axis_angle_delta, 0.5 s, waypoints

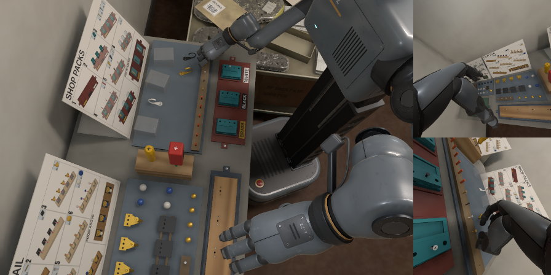R 327 -320 40, 22 -29 -93, 95 27 14, 5, tips 17 31 108, 25 61 109, 6 44 75, -13 40 66. L 501 347 557, 0 0 -100, -100 0 0, 96, tips 17 13 122, 29 -106 123, 6 -107 125, -18 -107 121. Base. Camera 628 347 1097, -17 -32 -93, -94 34 6

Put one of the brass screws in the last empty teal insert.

right position: 0.2 -0.2 -0.5; rotation: -0.53 -0.21 -0.82 0.3; gripper: 0.5; thumb: 0.1 0.0 0.0; index: 0.0 0.0 0.0; middle: 0.0 0.0 0.0; ring: 0.0 0.0 0.0
left position: 0.0 0.0 0.1
base: 0.0 0.0 0.0
